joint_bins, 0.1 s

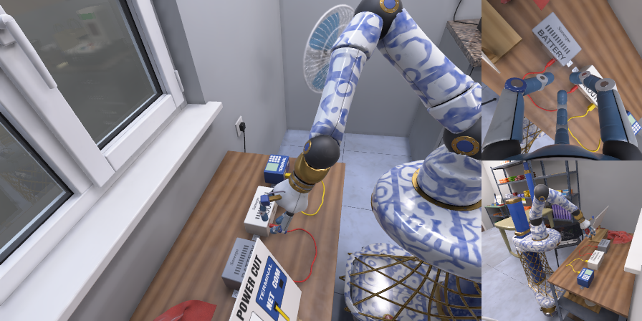R joints 32 45 70 130 81 -39 -2, 478 205 180, 44 22 -87, 35 -93 -5, 29, tips 0 -23 146, 20 11 146, -19 12 146. Torso joints 543. Base. Camera 331 585 771, 36 -67 -65, -93 -34 -16

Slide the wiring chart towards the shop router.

140 131 140 123 153 135 81 52 128 128 128 128 128 128 128 128 128 128 128 128 128
